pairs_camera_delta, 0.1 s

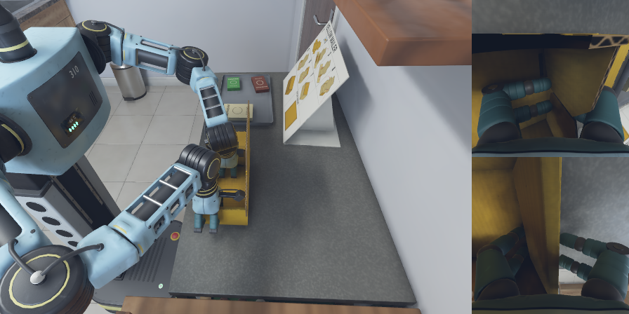R -65 164 700, 4 69 72, -9 72 -69, 46, tips 19 -45 130, 19 18 109, -19 18 109, -19 -46 131. L -19 22 862, 7 33 94, 6 -94 32, 0, tips 19 8 110, 19 -6 105, -19 -4 105, -19 10 110. Base. Camera 1494, -4 -69 -72

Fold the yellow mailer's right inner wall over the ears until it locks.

R: position x=+1 y=+1 z=+1 rotation rx=-0.1 ry=+0.1 rz=+0.0 grip=-5 thumb thumb_x=+0 thumb_y=+1 thumb_z=+0 index index_x=+0 index_y=-5 index_z=+0 middle middle_x=+0 middle_y=-5 middle_z=+0 ring ring_x=+0 ring_y=+0 ring_z=+0 | L: position x=+1 y=+2 z=+6 rotation rx=+0.6 ry=+0.0 rz=+0.0 thumb thumb_x=+0 thumb_y=-11 thumb_z=-10 index index_x=+0 index_y=+11 index_z=-5 middle middle_x=+0 middle_y=+11 middle_z=-7 ring ring_x=+0 ring_y=-16 ring_z=-14 | base forward=+0 left=+0 turn_left=+0.0
